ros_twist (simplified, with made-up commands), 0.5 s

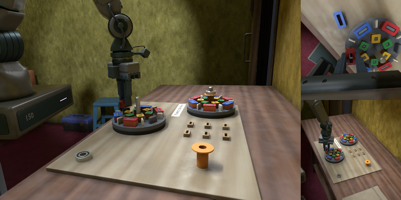R 429 38 876, 0 0 -100, 74 -68 0, 20. Camera 579 -613 1042, -10 96 -25, 99 9 -5

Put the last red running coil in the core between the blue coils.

twist: {linear: {x: 0.000, y: -0.001, z: -0.012}, angular: {x: 0.00, y: 0.00, z: 0.01}}
gripper: {position: 0.000}
